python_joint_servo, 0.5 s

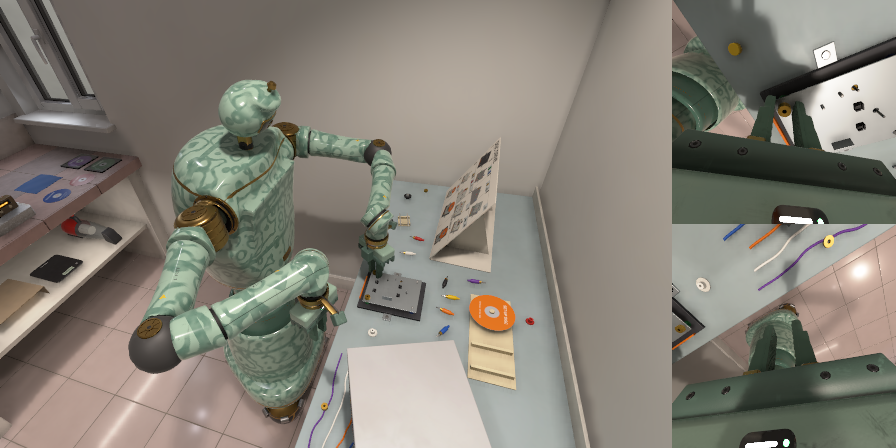R joints 107 73 -94 129 -123 110 38, 388 -309 134, -1 0 -100, -31 -95 0, 21. L joints 94 13 -98 95 113 -97 -13, 456 3 37, 0 -1 -100, 81 -58 0, 23. Torso joints 270. Base. Camera 617 -753 857, -27 73 -63, 95 31 -5
right.servo_j([1.860, 1.275, -1.638, 2.252, -2.139, 1.924, 0.669])
right.gripper.move(0.021)
left.servo_j([1.649, 0.225, -1.708, 1.662, 1.972, -1.697, -0.225])
left.gripper.move(0.023)
torso.move(0.270)
base.move(0.000, 0.000, 0.000)

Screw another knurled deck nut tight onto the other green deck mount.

left.servo_j([1.768, 0.201, -1.851, 1.667, 2.000, -1.528, 0.841])
left.gripper.move(0.022)
